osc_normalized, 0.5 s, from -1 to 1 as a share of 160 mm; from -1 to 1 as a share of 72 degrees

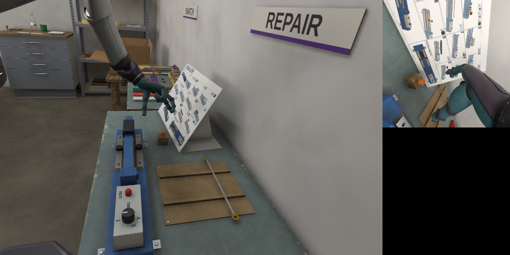R 599 213 147, 16 -60 -79, 97 25 0, 96, tips 15 -12 123, 24 105 125, 6 104 125, -10 40 66, -22 39 59. Base. Camera 497 -621 511, 25 86 -45, 97 -24 8

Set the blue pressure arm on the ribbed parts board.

[-0.135, -0.151, 0.117, 0.086, 0.003, -0.029, -0.45, 0.000, 0.124, 0.011, -0.001, -0.083, 0.007, -0.001, -0.107, 0.003, 0.000, 0.000, 0.000, 0.000, 0.000, 0.000, 0.000, 0.000, 0.000]
